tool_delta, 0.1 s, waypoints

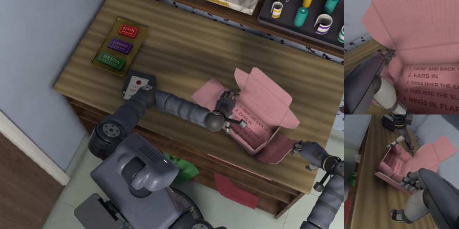R 421 1606 475, -10 99 12, -64 -16 75, 57, tips 15 11 124, 21 83 125, 4 83 125, -12 84 122, -27 85 109. L 182 1686 700, 23 97 3, -27 9 -96, 96, tips 15 36 106, 21 -129 107, 4 -130 108, -12 -131 104, -31 -124 85. Base. Camera 1749, -4 92 38, 100 4 0

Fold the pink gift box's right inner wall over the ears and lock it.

R498493543486501498501t500499500i500499500m500500500r500500500l499500500 L499501510498499499500t501499501i500500500m499507504r500500500l500500499 B500500500
